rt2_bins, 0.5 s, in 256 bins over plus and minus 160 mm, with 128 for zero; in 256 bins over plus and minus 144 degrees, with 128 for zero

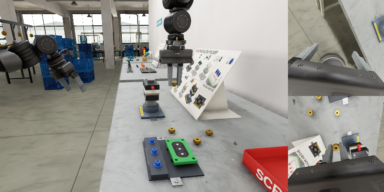R 574 -252 156, 0 1 -100, -63 78 1, 20. L 426 157 111, 40 -12 -91, -3 -99 11, 110. Base. Camera -7 -512 298, 79 54 -29, 56 -83 -2

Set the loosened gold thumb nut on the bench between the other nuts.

0 88 55 71 128 128 88 255 128 128 128 128 128 128 0 128 128 128
